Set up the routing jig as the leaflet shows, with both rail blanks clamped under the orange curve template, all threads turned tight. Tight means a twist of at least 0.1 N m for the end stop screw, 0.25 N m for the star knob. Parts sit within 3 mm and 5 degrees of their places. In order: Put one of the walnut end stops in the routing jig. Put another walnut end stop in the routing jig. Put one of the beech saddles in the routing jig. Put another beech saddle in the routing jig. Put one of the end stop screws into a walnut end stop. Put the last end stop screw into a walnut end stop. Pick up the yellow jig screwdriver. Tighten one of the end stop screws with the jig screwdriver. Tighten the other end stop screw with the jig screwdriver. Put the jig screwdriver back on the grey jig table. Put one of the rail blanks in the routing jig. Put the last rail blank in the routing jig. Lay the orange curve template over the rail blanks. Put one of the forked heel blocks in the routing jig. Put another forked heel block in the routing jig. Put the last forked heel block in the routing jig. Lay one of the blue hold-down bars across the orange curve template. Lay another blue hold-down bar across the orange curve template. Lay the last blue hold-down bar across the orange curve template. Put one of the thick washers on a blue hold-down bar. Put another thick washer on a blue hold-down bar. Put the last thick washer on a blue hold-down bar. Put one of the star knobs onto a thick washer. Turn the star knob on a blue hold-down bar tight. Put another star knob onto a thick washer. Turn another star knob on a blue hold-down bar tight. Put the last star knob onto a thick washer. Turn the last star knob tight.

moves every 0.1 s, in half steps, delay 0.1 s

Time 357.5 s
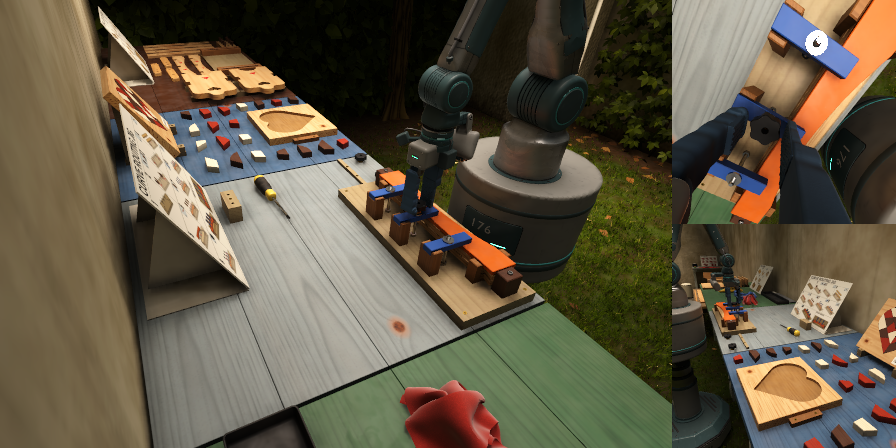C536 R554631443500600500568500574045e594483465

R480498506500372500500
R482498499500382500460
R489498496500422500460
R498498498502476500460
R510498502500544502460
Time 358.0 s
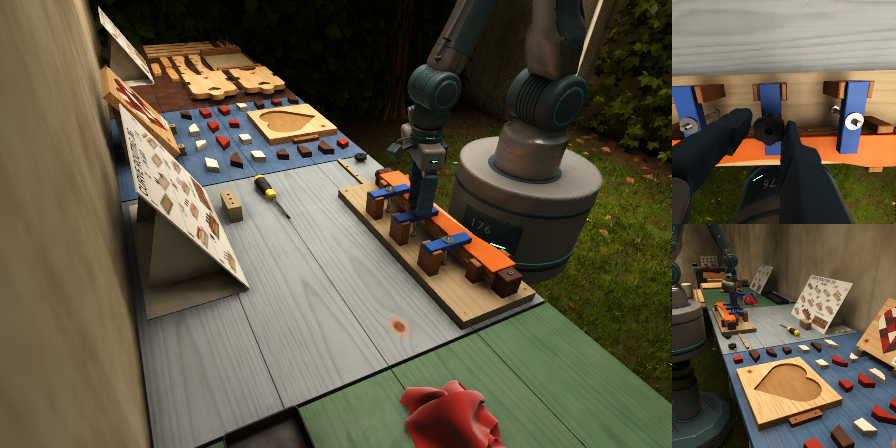C536 R550631444501600500486500599041e592484465

R518498501500596502500
R521498498500624502500
R522498494500630500500
R520498492500630500500
R516498489498628500500
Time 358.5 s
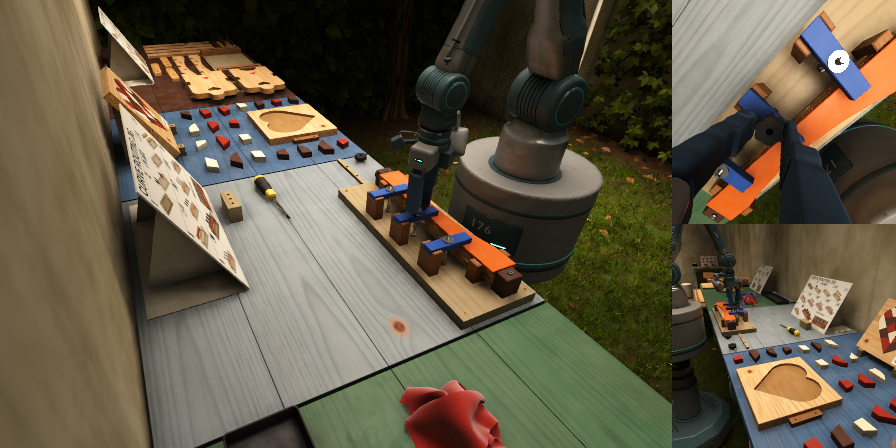C536 R553631442500600501566500576035e594484465

R513498486498628500500
R509498485498630500500
R505498485498630502500
R501498484498630502500
R499498486498630502500
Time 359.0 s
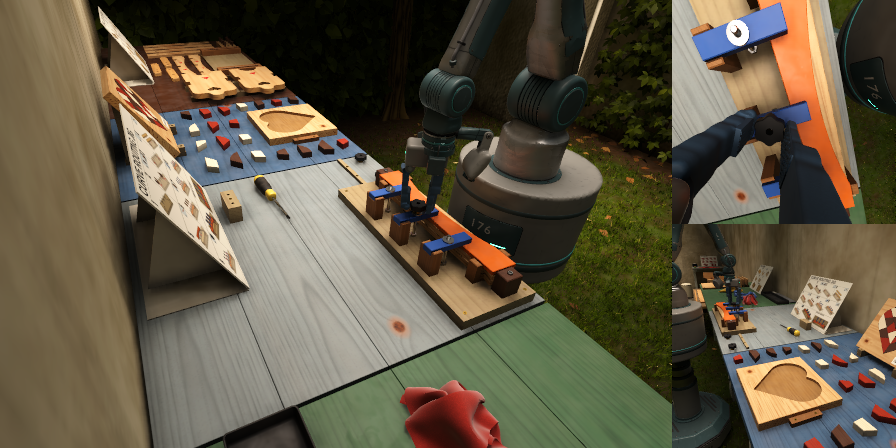C536 R554631438501600501597500475035e594484463

R494498489500630502500
R492498490500630502500
R489498494500630502500
R488498498500630502500
R487498502500630502500
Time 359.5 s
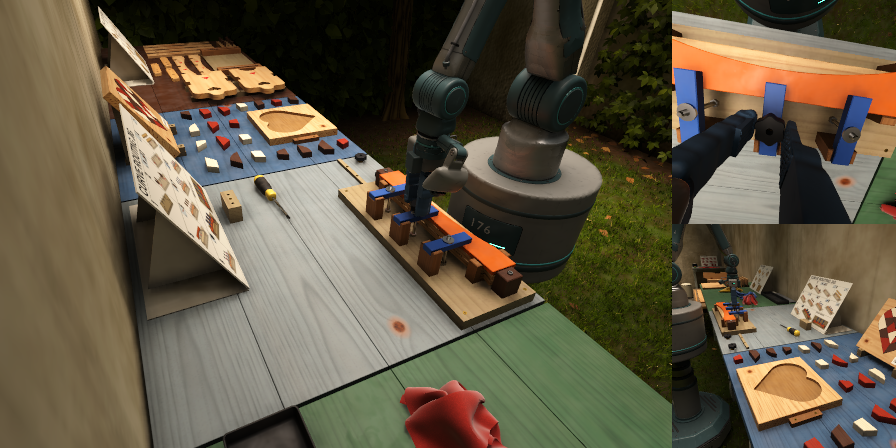C536 R551631435501600500531500405035e592485461

R489498506502630502500
R488498510502630502500
R492498513502630502500
R493498515502630502500
R497498518502630500500
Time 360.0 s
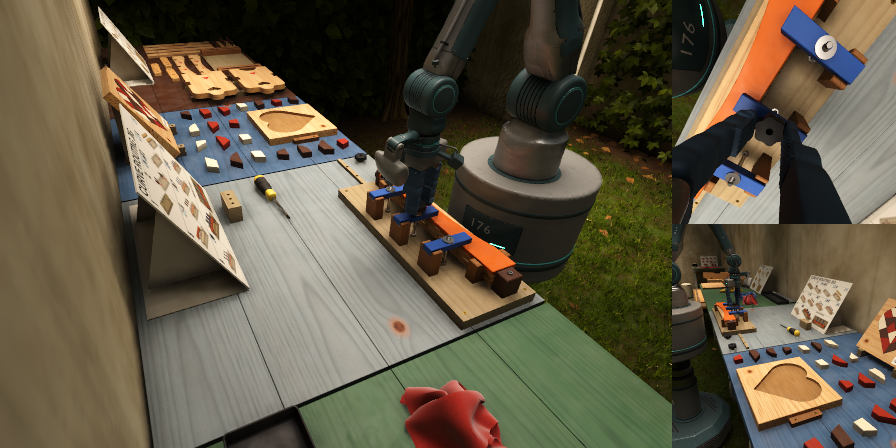C536 R546631437501600499421500438035e589485462

R500498520502630500500
R504498521502630500500
R508498520502630500500
R513498519502630500500
R515498515502620500500
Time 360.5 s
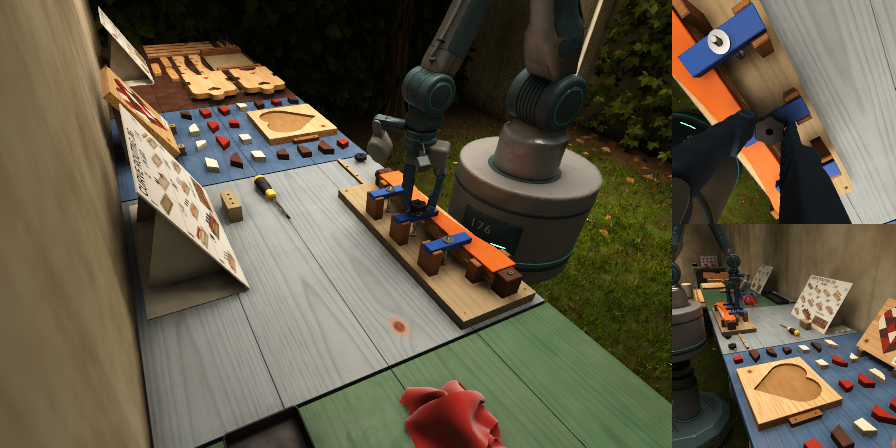C536 R546631441500600499410500544035e589485464

R512498510502580500500
hold
hold
hold
R504498503502500498510
R502498502502492498500
